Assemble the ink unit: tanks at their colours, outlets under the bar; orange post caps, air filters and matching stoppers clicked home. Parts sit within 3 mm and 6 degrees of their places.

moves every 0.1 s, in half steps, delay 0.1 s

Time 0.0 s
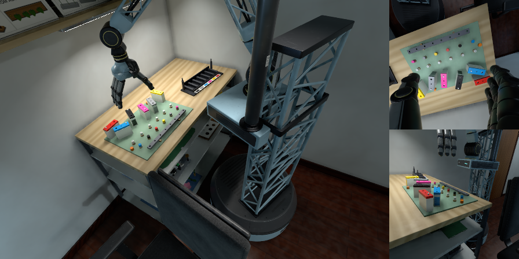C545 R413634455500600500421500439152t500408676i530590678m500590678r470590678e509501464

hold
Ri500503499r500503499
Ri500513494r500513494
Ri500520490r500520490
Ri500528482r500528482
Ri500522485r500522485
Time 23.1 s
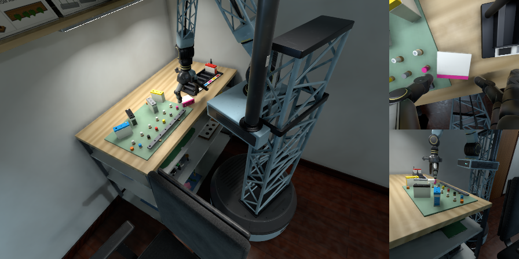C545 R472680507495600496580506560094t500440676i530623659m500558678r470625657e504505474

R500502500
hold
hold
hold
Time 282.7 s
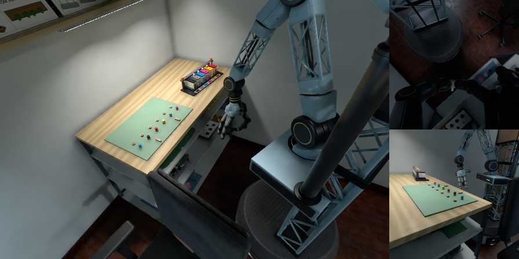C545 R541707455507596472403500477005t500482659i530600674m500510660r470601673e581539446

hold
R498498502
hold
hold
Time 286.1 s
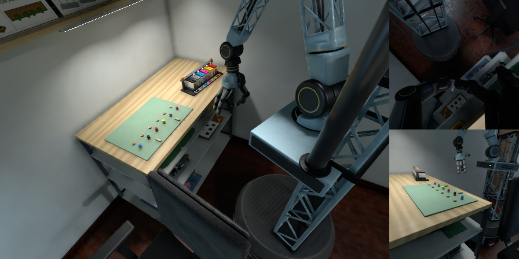C545 R535668463506596473402500478005t500482659i530600674m500510660r470601673e576500450

B545500501
R502498498 B533500500
B516500500
hold
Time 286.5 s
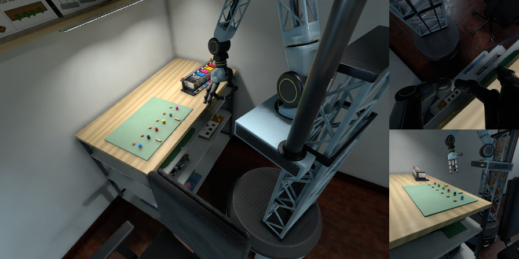C545 R523668478507596473403500478005t500482659i530600674m500510660r470601673e565500464

hold
hold
hold
hold
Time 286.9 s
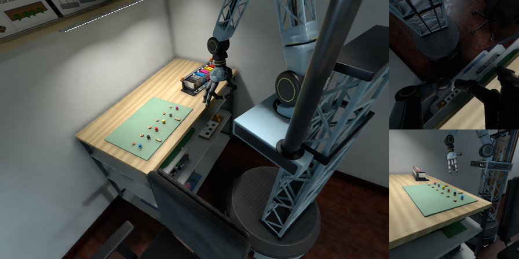C545 R523668479507596473403500478005t500482659i530600674m500510660r470601673e564500465

R495498505500508500500
R486496512502518500500
R472494521502534500500
R460490531504550501500
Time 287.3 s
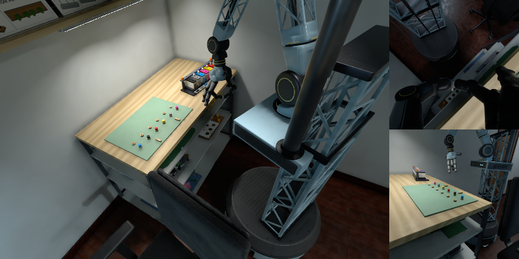C545 R522668480505596473401500484005t500482659i530600674m500510660r470601673e564500465

R450488540504560501500
R448486543506566499500
R446486543506568499500
R446486543506570499500
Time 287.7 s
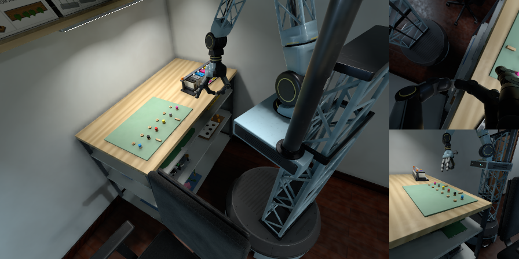C545 R512665487495597476403501525005t500482659i530600674m500510660r470601673e563500464

R444486543504568499500
R444486541504568499500
R444486543505568497500
R444486543505570497500
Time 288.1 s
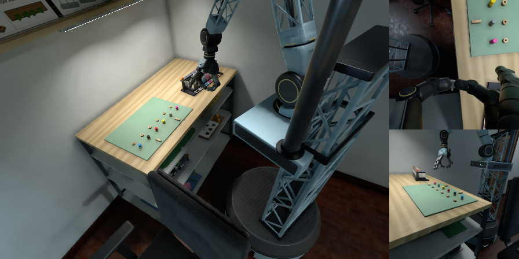C545 R500663497486598484428501569005t500482659i530600674m500510660r470601673e558501462

R444486543505568497500
R444486543505568497500
R442486542503568494500
R442488542501570494500
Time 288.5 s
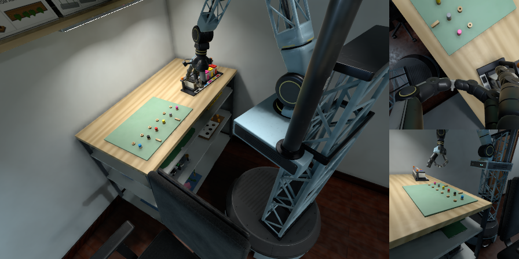C545 R488660506484599494470501595005t500482659i530600674m500510660r470601673e550501458

R442488542501568494500
R444486543503568496500
R446488543502568498500
R448488543502568500500
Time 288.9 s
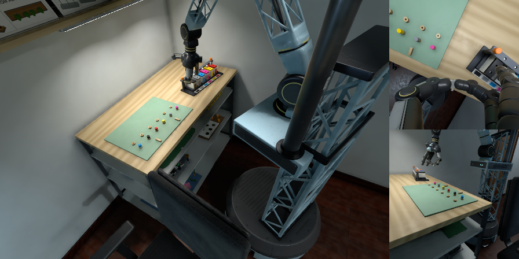C545 R476657515487599502520501598005t500482659i530600674m500510660r470601673e538505454

R460490544506568509500
R470492543515564517500
R491496539526558527500
R504502533533550530500
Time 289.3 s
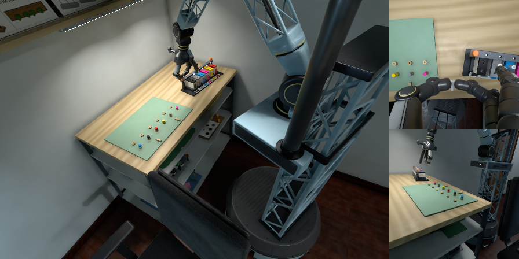C545 R467655525485598513564500577005t500482659i530600674m500510660r470601673e529508449

R518504526539538531500
R525506521542528528500
R529506517542524526500
R530508515544522524500e468512472
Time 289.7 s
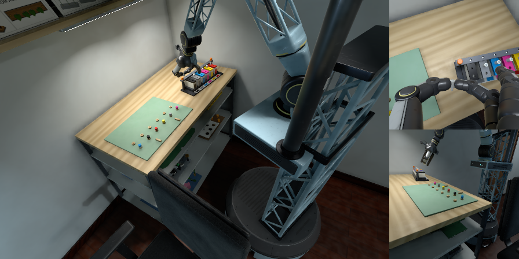C545 R469655532473587542584500554005t500482659i530600674m500510660r470601673e529506442

R530510515545522522500e436530460
R528510515547522521500e410548455
R527510517549522519500e396566459
R529512519552524517500e389582472
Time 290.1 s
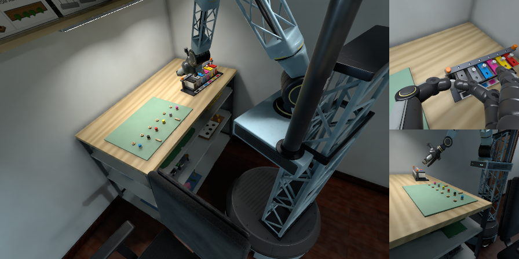C545 R474656536469565570592500540005t500482659i530600674m500510660r470601673e519511436

R527514519554524516500e392594499
R527516521554524514500t500504498m500495497e400602527
R522526522551520511500e408612547
R515540519545514508500e415620554
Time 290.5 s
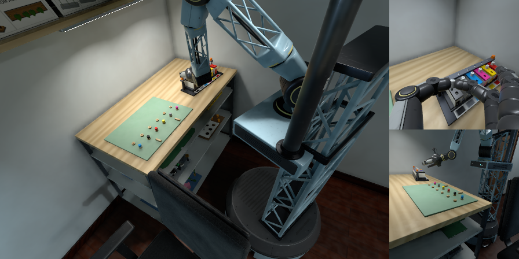C545 R479657541477532592597500525005t500482659i530600674m500510660r470601673e499528435

R509548518539510507500e425624556
R505544515530506505500e441608544
R504538511522504504500
R503522505
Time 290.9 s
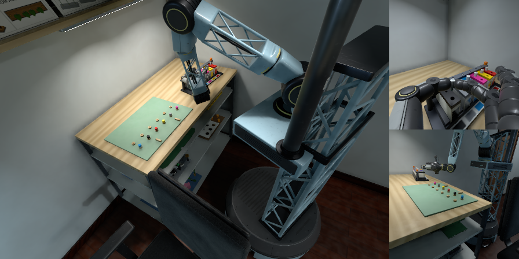C545 R481665545483505598599500517005t500482659i530600674m500510660r470601673e484550445

R500512500
R500502500502500500500
hold
R500500500
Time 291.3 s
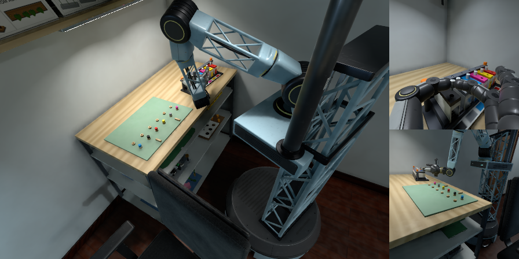C545 R481668546484500599599500516005t500482659i530600674m500510660r470601673e481557447

hold
hold
hold
hold
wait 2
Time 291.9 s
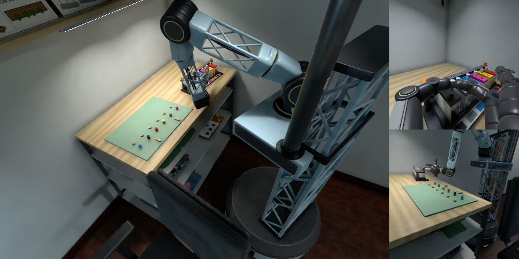C545 R481668546484500599599500516005t500482659i530600674m500510660r470601673e481557447

R500500502
hold
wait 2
R500504498
R500508498502498500500
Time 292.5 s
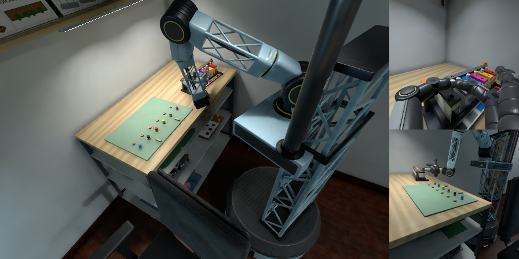C545 R481668546484500599599500516005t500482659i530600674m500510660r470601673e481557447

R500512498
R500510500
R502508500
R502506500
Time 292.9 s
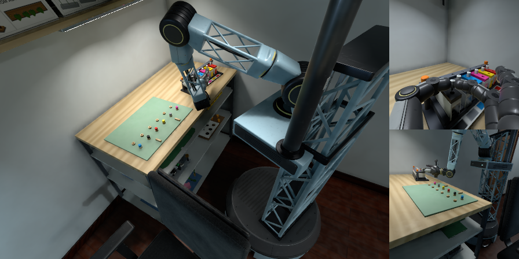C545 R481670546483499599599500517005t500482659i530600674m500510660r470601673e479560447

R500506500
R500506500
R500506500
R500506500
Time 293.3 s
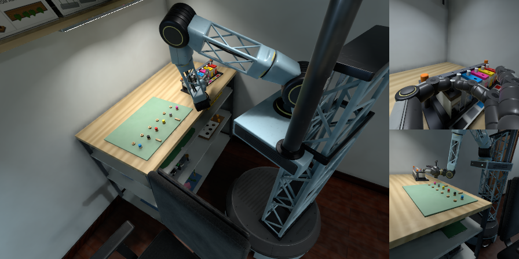C545 R481671546483499599599500517005t500482659i530600674m500510660r470601673e479561448

hold
Rt500505497m500496498
hold
hold
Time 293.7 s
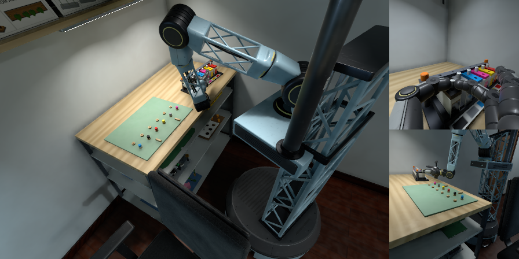C545 R481672546483499599599500517005t500482659i530600674m500510660r470601673e478562448

R500502500t500502499m500497499
Rt500499500m500499500
Rm500500499
Rt500498500m500501499
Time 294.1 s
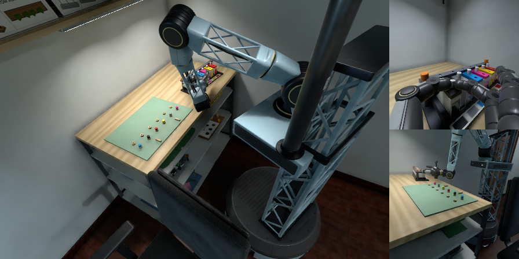C545 R481672546483499599599500517005t500482659i530600674m500511660r470601673e478562448

hold
Rt500498500i500503498m500503500r500503498
Rt500495500i500513492m500507501r500513492
Rt500493499i500516490m500510500r500516490
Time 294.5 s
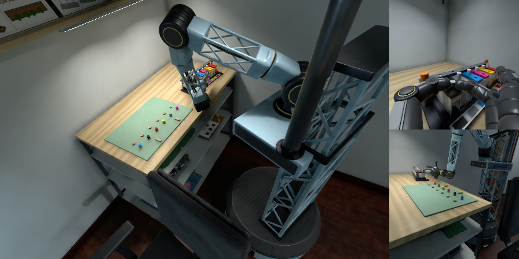C545 R481672546483499599599500517009t500480659i530601673m500512660r470602673e478562448

Ri500518488m500509500r500514491
Rt500498499i500513490r500511492
Ri500508493r500509493
R502498498i500505496
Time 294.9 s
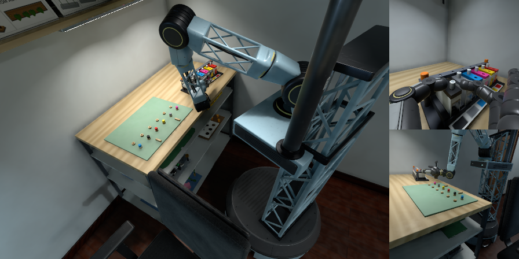C545 R481672546483499599599500517024t500475658i530621660m500522660r470619662e478562448

R503492492t500499500m500502500r500504496
R502476486498500500500r500502498
R503450484492500499500
R502438490482496497500e550398472
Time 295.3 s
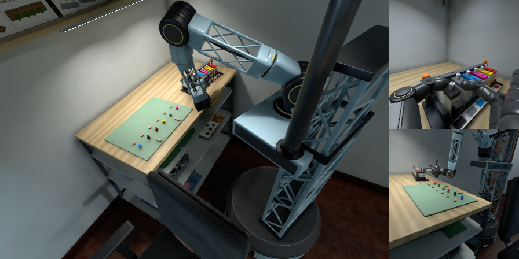C545 R481669544483500599599500517025t500475657i530625657m500524660r470624657e479560447

R502456498467492492500e560384460
R500478500453490490500e569386457
R500488500447490488500e578392463
R500490500448490487500e584398474
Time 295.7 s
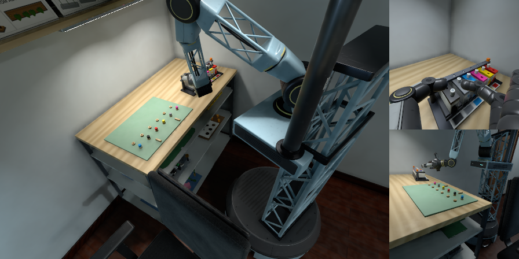C545 R481662543478525594597500523026t500474657i530624657m500524660r470625657e491538440

R500492502448488485500e594404497
R499490504446488484500
R501488504446490484500
R499488504448488483500
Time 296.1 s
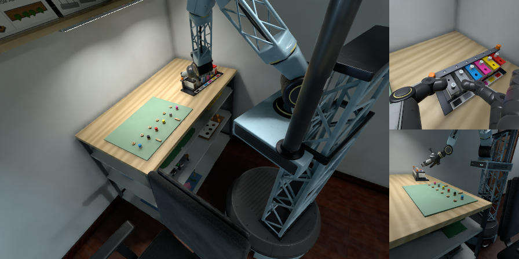C545 R481661543476560577595500530026t500474657i530624657m500524660r470625657e509519438

R497492504451486481500
R499492508451482481500
R499492508451478479500
R498492510453472477500e547496567
